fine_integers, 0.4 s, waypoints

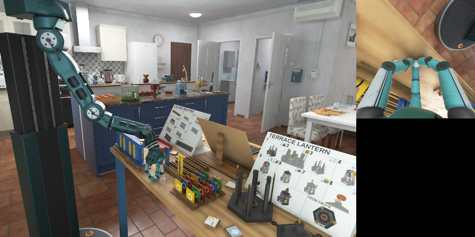R 448 224 15, 1 0 -100, -98 22 -1, 10, tips 0 -12 152, 13 7 152, -12 7 152. Base. Camera 1009 -607 589, -45 86 -25, 88 47 2
44780,22387,1510,-19592,24511,-55,1048,0,-1239,15231,1274,735,15204,-1171,676,15205,0,0,0

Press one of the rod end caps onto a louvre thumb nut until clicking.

44710,22338,2648,-19607,24555,-36,0,0,-434,14832,209,156,14643,-109,98,14645,-5,0,1
